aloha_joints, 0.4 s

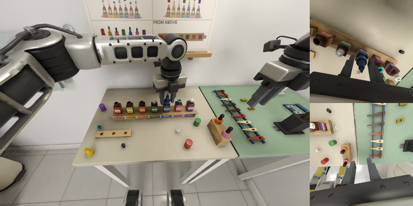R joints 123 75 -105 119 -74 101 -148, 349 -319 171, 1 0 -100, 21 -98 0, 30. L joints 98 3 -95 79 98 -87 91, 439 -53 89, 0 0 -100, 27 -96 0, 35. Torso joints 367. Base. Head 0 45. Camera 121 0 393, 71 0 -71, 0 -100 0
[1.702, 0.059, -1.654, 1.378, 1.713, -1.522, 1.583, 0.32, 2.151, 1.305, -1.830, 2.079, -1.292, 1.755, -2.576, 0.27, 0.367, 0.000, 0.000, 0.000, -0.003, 0.785]

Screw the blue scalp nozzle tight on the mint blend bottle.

[1.734, 0.056, -1.692, 1.378, 1.752, -1.493, 2.470, 0.32, 2.153, 1.304, -1.828, 2.078, -1.291, 1.757, -2.576, 0.27, 0.367, 0.000, 0.000, 0.000, -0.004, 0.785]
